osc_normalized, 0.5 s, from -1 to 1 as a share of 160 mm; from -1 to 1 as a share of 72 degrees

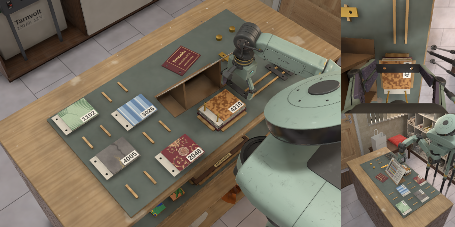R 499 -279 95, 0 -1 -100, -99 11 0, 99. Base. Camera 31 569 1198, 41 -44 -80, -74 -68 -1

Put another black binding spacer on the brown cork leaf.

[0.087, 0.632, 0.054, 0.000, 0.000, 0.000, -0.49, 0.000, 0.000, 0.000]
